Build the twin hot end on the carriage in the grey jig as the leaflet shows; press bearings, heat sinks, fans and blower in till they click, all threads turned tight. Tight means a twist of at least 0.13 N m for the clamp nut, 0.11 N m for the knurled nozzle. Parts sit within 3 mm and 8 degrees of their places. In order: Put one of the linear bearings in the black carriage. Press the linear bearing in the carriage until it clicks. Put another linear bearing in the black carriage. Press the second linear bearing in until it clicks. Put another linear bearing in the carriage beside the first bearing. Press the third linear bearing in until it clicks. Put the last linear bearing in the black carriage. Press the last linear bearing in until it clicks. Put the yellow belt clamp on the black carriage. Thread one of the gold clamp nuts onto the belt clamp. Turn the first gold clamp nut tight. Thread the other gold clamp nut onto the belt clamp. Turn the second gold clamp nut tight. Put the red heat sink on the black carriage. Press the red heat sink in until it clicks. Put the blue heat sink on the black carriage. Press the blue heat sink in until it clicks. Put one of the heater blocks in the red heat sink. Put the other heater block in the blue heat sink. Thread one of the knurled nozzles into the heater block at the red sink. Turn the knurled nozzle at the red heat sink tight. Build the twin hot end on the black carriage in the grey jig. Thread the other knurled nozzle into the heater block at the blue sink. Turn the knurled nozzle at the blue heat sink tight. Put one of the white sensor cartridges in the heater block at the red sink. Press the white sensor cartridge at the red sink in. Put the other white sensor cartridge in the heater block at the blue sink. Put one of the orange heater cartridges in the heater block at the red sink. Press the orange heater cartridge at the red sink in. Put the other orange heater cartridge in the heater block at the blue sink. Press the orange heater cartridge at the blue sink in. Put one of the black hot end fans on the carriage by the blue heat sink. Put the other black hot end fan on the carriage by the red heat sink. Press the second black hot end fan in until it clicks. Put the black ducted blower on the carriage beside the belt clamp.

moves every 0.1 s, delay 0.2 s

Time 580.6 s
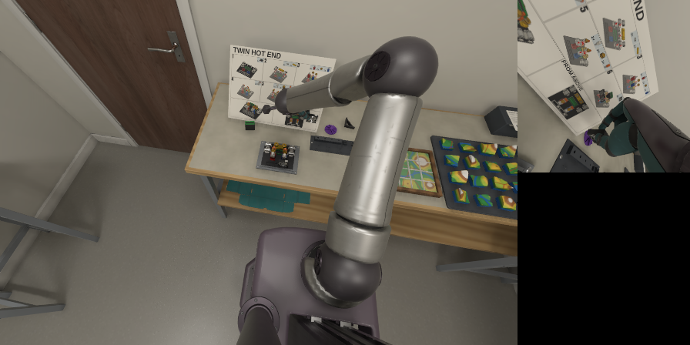C562 R550664401550587497519492598000t516538624i516558625m506545563r490543556l478542551e555556322

R480480480
R469486468
R460494461
R457500457
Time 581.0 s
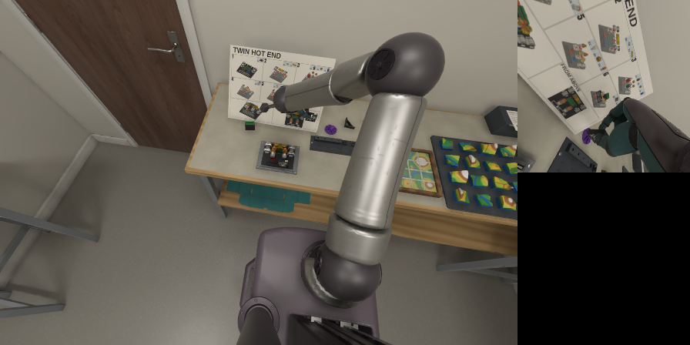C562 R547660398550587498519492598000t516538624i516558625m506545563r490543556l478542551e554553319

R456504456
R456506456
R456506456
R456507456
